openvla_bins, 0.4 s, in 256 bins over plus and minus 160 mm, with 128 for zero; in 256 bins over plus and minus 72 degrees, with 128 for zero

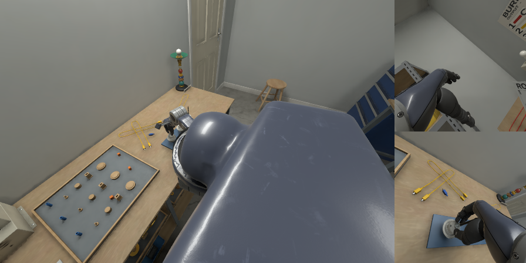R -164 6 857, 1 69 72, -60 -57 56, 15, tips 15 33 124, 24 63 125, 7 61 125, -10 40 61, -22 40 56. L -500 506 -31, -56 83 7, 58 33 74, 96, tips 15 12 123, 21 -106 124, 4 -106 125, -13 -107 122, -28 -104 102. Base. Head -70 46. Camera 721, 0 -69 -72

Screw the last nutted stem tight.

128 127 129 128 104 103 38 128 128 128 128 128 128 128 128 128 128 128 131 128 128 131 128 128 128 128 128 128 255 128 128 128 128 128 128 128 128 128 128 128 128 128 128 128 128 128 128 128 128
